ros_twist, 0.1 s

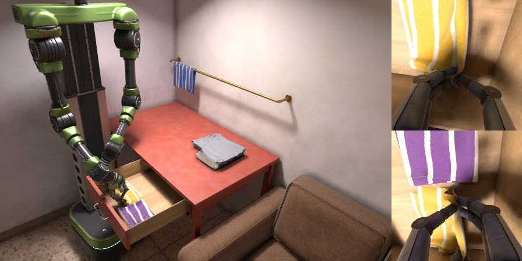R 385 -116 687, 1 9 -100, -15 -99 -9, 0, tips 0 -6 142, 12 8 145, -12 9 145. L 232 -95 686, 1 10 -100, -15 -98 -10, 0, tips 0 5 141, 12 -8 145, -12 -8 144. Base. Camera 1439 -713 1747, -58 67 -47, 74 67 4

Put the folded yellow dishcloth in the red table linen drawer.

right_twist: {linear: {x: -0.001, y: -0.016, z: -0.015}, angular: {x: -0.12, y: 0.03, z: 0.00}}
right_gripper: {position: 0.000}
right_thumb: {thumb_x: 0.000, thumb_y: 0.000, thumb_z: 0.000}
right_index: {index_x: 0.000, index_y: 0.000, index_z: 0.000}
right_middle: {middle_x: 0.000, middle_y: 0.000, middle_z: 0.000}
left_twist: {linear: {x: -0.002, y: -0.017, z: -0.020}, angular: {x: -0.07, y: 0.03, z: 0.00}}
left_gripper: {position: 0.000}
left_thumb: {thumb_x: 0.000, thumb_y: 0.000, thumb_z: 0.000}
left_index: {index_x: 0.000, index_y: 0.000, index_z: 0.000}
left_middle: {middle_x: 0.000, middle_y: 0.000, middle_z: 0.000}
cmd_vel: {linear: {x: 0.000, y: 0.000}, angular: {z: 0.00}}
